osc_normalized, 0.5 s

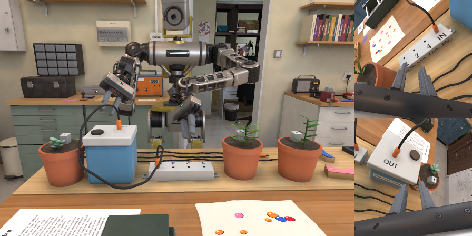R 544 -248 1033, 72 -22 -66, 36 -69 62, 25. L 555 26 954, 75 4 -66, -51 -60 -62, 25. Base. Camera 1290 -36 1206, -96 3 -26, 3 100 1

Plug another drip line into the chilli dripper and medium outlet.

[-0.096, -0.188, -0.045, -0.521, 0.226, 0.114, 0.54, -0.145, 0.295, 0.023, 0.555, 0.116, -0.045, 0.54, 0.000, 0.000, 0.000]
